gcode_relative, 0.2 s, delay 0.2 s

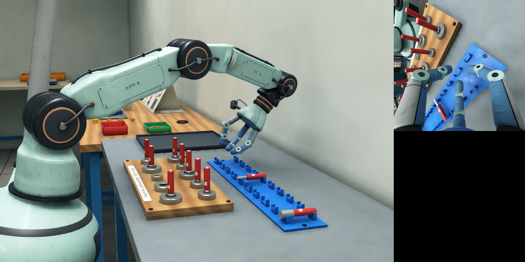R 461 195 54, -67 -1 -75, 75 0 -67, 32, tips 0 -24 146, 20 12 147, -21 12 147. Base. Camera 6 -1064 380, 26 94 -20, 96 -27 0

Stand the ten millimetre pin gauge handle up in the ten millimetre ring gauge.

M100 (base) 1.8 -28.3 0.0
